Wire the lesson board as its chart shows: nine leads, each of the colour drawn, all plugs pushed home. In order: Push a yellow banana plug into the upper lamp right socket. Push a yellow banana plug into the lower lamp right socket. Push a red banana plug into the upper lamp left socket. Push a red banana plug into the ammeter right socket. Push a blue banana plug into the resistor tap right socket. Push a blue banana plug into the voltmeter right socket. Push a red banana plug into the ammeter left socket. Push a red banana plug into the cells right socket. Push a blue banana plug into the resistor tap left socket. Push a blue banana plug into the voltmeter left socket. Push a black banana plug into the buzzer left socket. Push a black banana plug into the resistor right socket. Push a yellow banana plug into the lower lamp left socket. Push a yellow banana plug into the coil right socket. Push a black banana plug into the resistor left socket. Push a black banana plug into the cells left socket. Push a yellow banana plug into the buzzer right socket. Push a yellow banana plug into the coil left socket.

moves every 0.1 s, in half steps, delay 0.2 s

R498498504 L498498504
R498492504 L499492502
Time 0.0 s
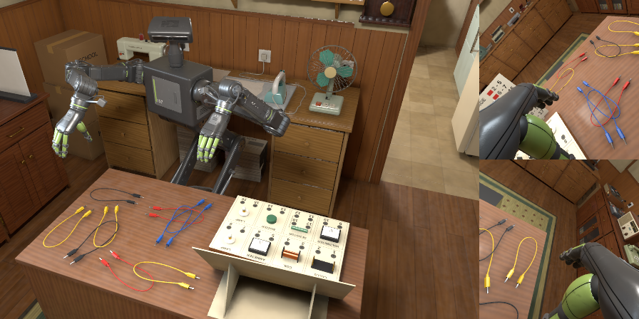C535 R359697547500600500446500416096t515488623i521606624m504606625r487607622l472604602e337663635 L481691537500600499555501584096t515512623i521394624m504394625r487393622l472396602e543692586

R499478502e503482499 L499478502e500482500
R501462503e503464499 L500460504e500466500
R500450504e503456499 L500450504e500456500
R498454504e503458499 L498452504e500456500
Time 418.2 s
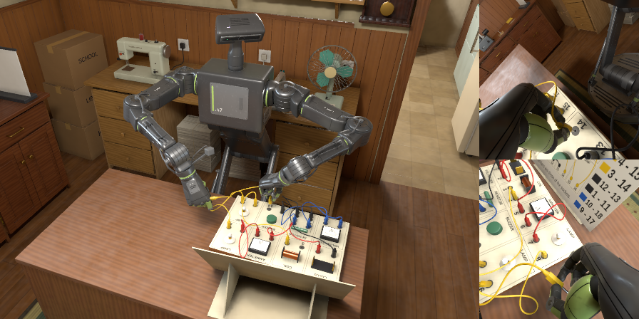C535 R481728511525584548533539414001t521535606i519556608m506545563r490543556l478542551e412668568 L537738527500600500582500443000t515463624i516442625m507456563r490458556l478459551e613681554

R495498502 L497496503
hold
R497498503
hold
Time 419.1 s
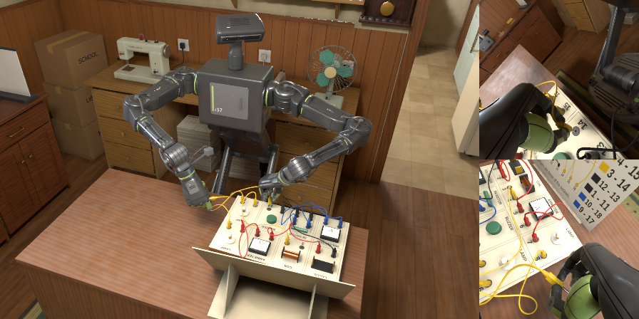C535 R481728511525584548533539414001t521535606i519556608m506545563r490543556l478542551e412669568 L537739527499600501582501443000t515463624i516442625m507456563r490458556l478459551e614681554

L495504502
L495504502
Rt499512493 L498506504
L501508503
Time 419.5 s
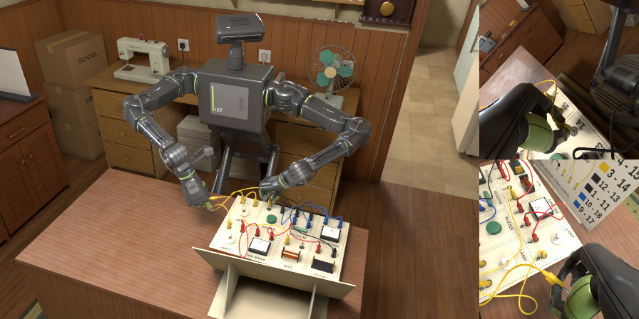C535 R481728511525584548533539414001t521535606i519556608m506545563r490543556l478542551e412669568 L536741527498600502582503443000t515463624i516442625m507456563r490458556l478459551e613682553

hold
hold
hold
L497506501t503477490i504522490m500499500r499499500l500499499
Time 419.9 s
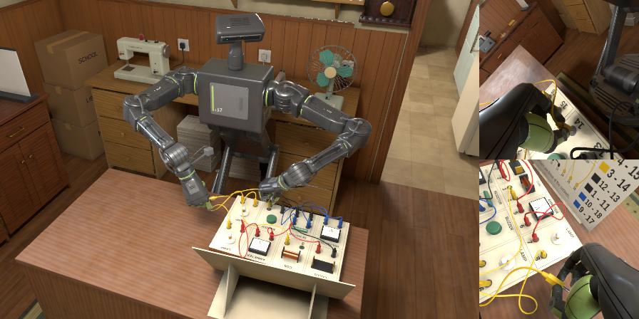C535 R481728511525584548533539414001t520535606i519556608m506545563r490543556l478542551e412669568 L536742527498600502582503443000t515463624i516442625m507456563r490458556l478459551e613682554

L499512502
L501516503
L499516502
L499516502
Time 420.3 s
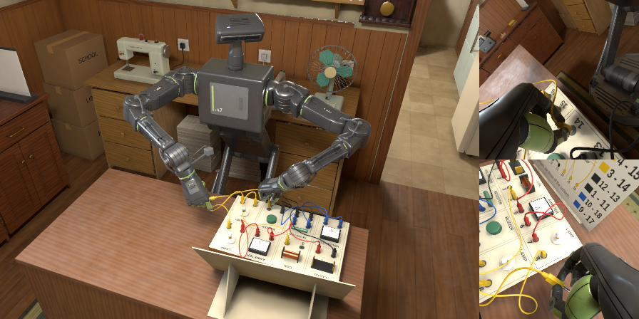C535 R481728511525584548533539414001t519535606i519556608m506545563r490543556l478542551e412669568 L536744527498600502582503443000t515463624i516442625m507455563r489457556l478458551e613683553

L501520503
L501522503
Rt500511494i503489493 L501522503
L501520503
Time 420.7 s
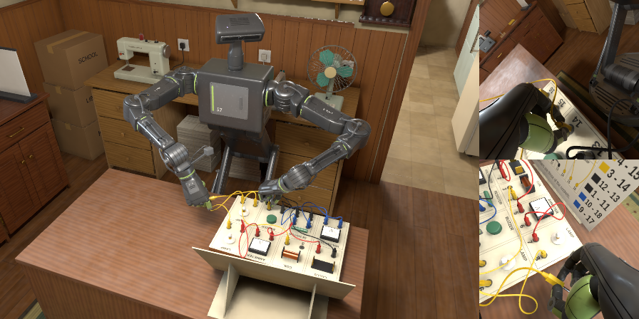C535 R481728511525584548533539414001t519535606i519556608m506545563r490543556l478542551e412669568 L536746527498600502582503443000t515462624i516442625m507455563r489457556l478458551e612684553

hold
hold
hold
Rt503512493i494490493
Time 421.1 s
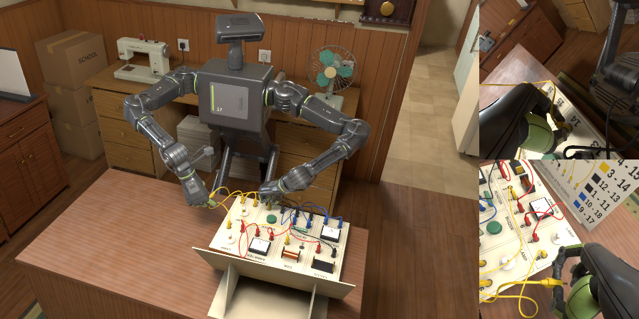C535 R481728511525584548533539414000t517535606i527554607m506545563r490543556l478542551e412669568 L536746527497600502582503443000t515462624i516442625m507455563r489457556l478458551e613684553

hold
L501514503
L498506504
L498500504t503479492i504521492l500500501
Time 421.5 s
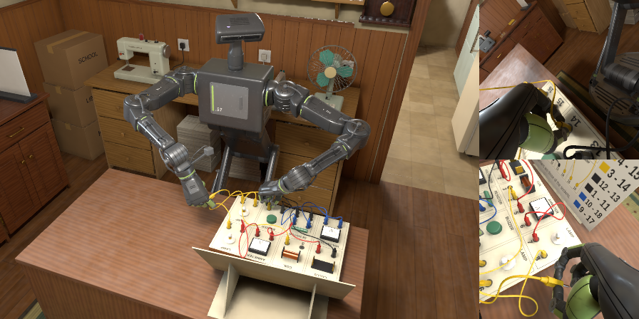C535 R481728511525584548533539414000t518535606i523556608m506545563r490543556l478542551e412669568 L536746527497600502582503443000t515462624i516442625m507455563r489457556l478458551e613684553

L498498504t501489496i502511496m500502503r501502503
L498498504t500503500i499499500m499502509r501502507l501501504
Lt499509501i497494500m499500508r500502508l502504506
Rt503512493 L500498504t499509500i498493500m500499507l501502507
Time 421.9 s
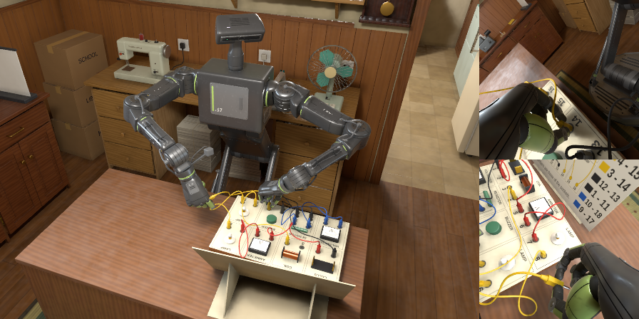C535 R481729511525584548533539414000t518535606i523556608m506545563r490543556l478542551e412669568 L536746527498600502582503443000t516463624i518441625m507456565r490458558l478458552e613684553

Lt500507500i498495500m500500502r500501503l500501504
L499484502t500503500m500500502r500500502
L497458501l500500501
L495428502498504499500m500500501
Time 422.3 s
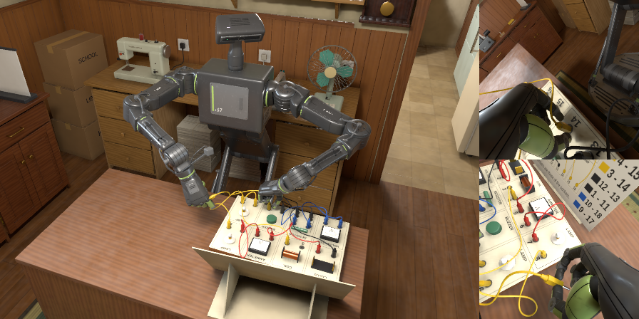C535 R481728511525584548533539414000t519535606i523556608m506545563r490543556l478542551e412669568 L536746527498600502582503443012t515472624i515435625m506456573r490460565l479461559e613683553

L490406502494510498500t500499500
L480412500490522493500e478474471
L465442496481540489500e456484450
L454468495473554486500
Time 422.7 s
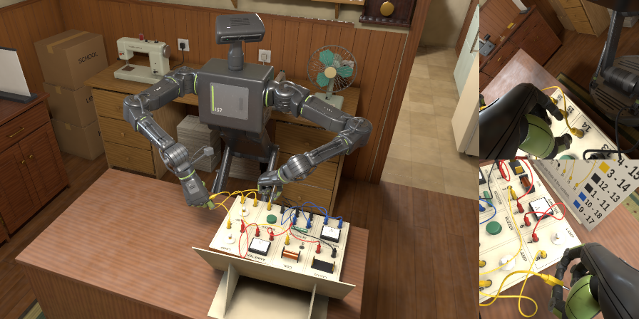C535 R481728511525584548533539414000t519535606i523556608m506545563r490543556l478542551e412669568 L535729527499600499578500438012t515472624i515434625m506456574r490460566l478461559e611679551

Rt504512493 L451476496471558487500
L454476495469558491500
L456478496469558495500
L458478497468558499500
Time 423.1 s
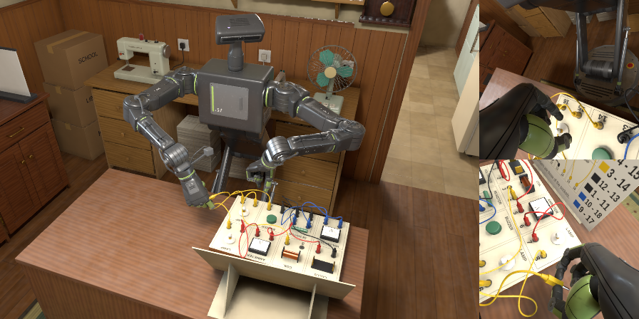C535 R481728511525584548533539414001t520535606i523556608m506545563r490543556l478542551e412669568 L526722525504597478547479415012t515472624i515434625m506456574r490460566l478461559e598677539

L458478497468558504500
L459480495469558506500e469484482
L459480493468558508500
L459480493468558512500
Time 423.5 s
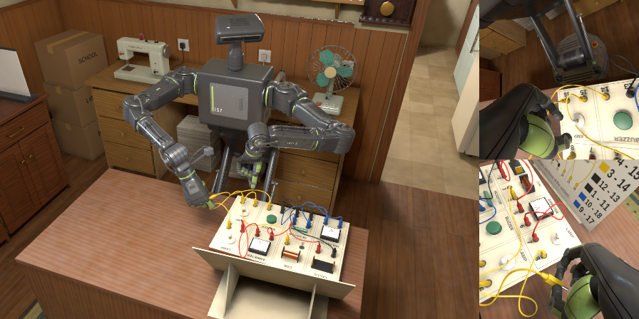C535 R481728511525584548533539414001t520535606i523556608m506545563r490543556l478542551e412669568 L516717522489589456507457410012t515472624i515434625m506456574r490460566l478461559e590675534

L462480492471558516500
L463480490474558519500
L462480488477556523500
L464484489479554524500
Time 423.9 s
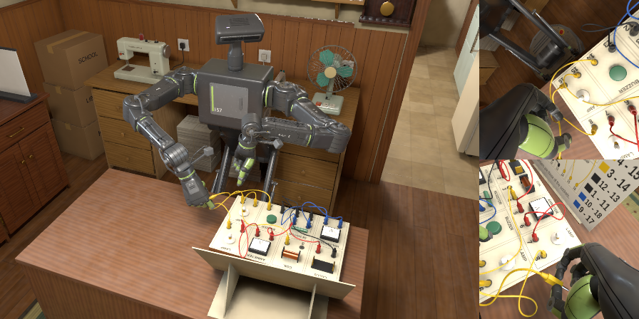C535 R481728511525584548533539414001t520535606i523556608m506545563r490543556l478542551e412669568 L506713520458575449475436427012t515472624i515434625m506456574r490460566l478461559e588675533

L465490491482550522500
L470506494487538516500
L477526499492520508500
L485532504
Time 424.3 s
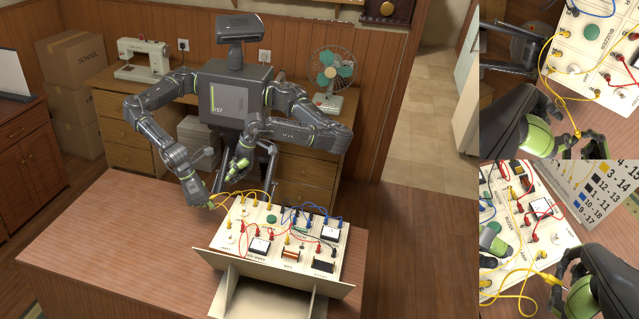C535 R481728511525584548533539414001t520535606i523556608m506545563r490543556l478542551e412669568 L497710517429559461463422450012t515472624i515434625m506456574r490460566l478461559e590678534

L493518506499500502500
hold
L501496503500500500500
hold
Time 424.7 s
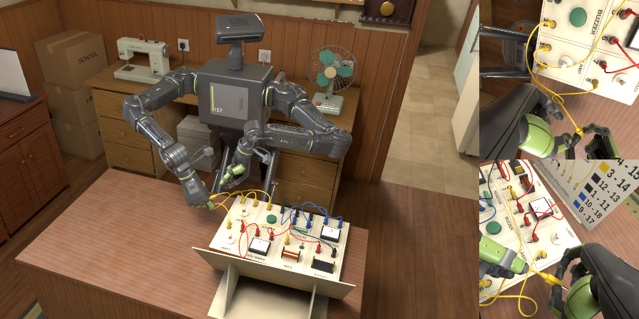C535 R481728511525584548533539414001t520535606i523556608m506545563r490543556l478542551e412669568 L494715517426556464462420454012t515472624i515434625m506456574r490460566l478461559e590680534

hold
L499504497508506508500
L499508493516510518500
L494512489519512521500e520514513
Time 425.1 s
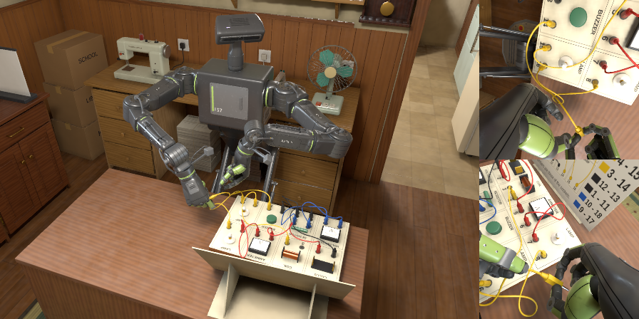C535 R481728511525584548533539414001t520535606i523556608m506545563r490543556l478542551e412669568 L494715517425556465462420453012t515472624i515434625m506456574r490460566l478461559e591681535

L487516485517512521500
L470522485510508513500
L456526485
L462522488
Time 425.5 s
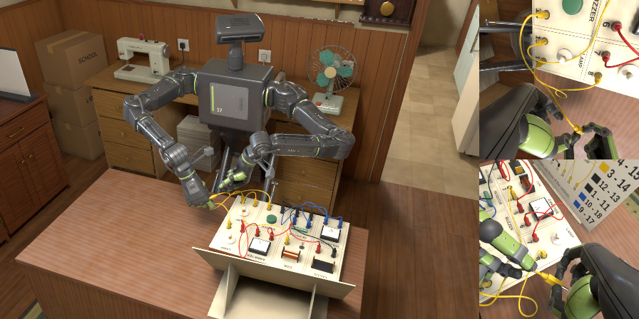C535 R481728511525584548533539414001t520535606i523556608m506545563r490543556l478542551e412669568 L492718514415548479470422445012t515472624i515434625m506456574r490460566l478461559e592685536

L476516490
L492508494
L497502501
hold
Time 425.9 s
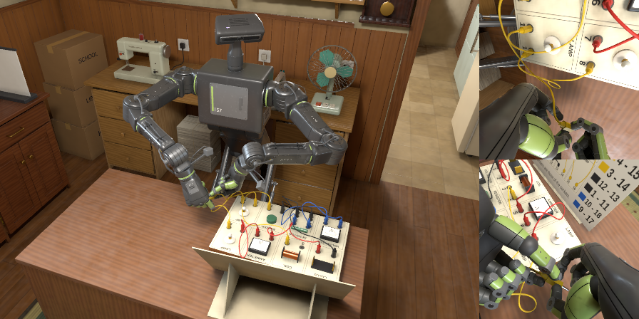C535 R481728511525584548533539414001t520535606i523556608m506545563r490543556l478542551e412669568 L485723511414547479470422446012t515472624i515434625m506456574r490460566l478461559e587687534

Lt500496500i500505500
L499498502
Lt500496500i501505500
Lt500496500i501505500
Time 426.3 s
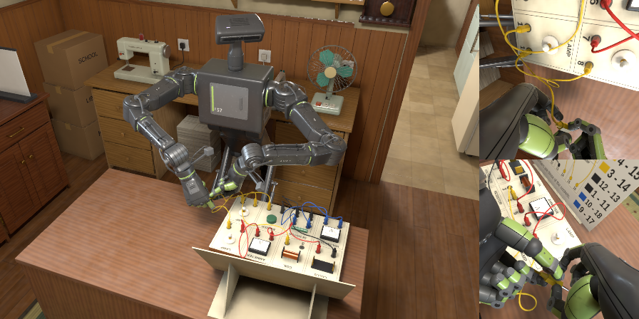C535 R481728511525584548533539414001t520535606i523556608m506545563r490543556l478542551e412669568 L485723511414547479470422446009t515470624i515437625m506456574r490460566l478461559e586687534

Lt500496500i501505500
Lt500496500
Lt500500499i500502499
Lt501491497i502511496m500500499r500500499l501500499
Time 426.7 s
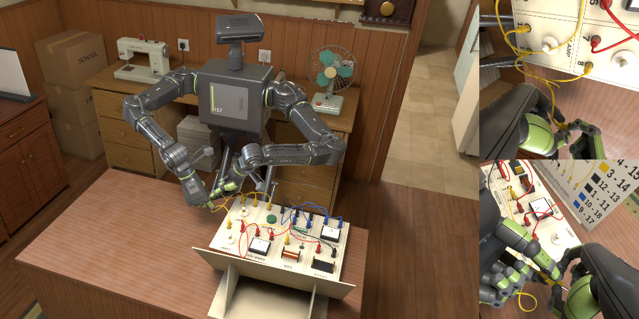C535 R481728511525584548533539414001t520535606i523556608m506545563r490543556l478542551e412669568 L485723511414547479470422446002t515466625i516441626m506456574r490460566l478461559e587687534

Lt502482494i503519493m500500497r500500497l501500497
Lt502477492i504524490
Rt503512494i499488491 Lm500500497r500500497l501500497
Lm500500497r500500497
Ri500489493 Lm500500497r500500497l500500498
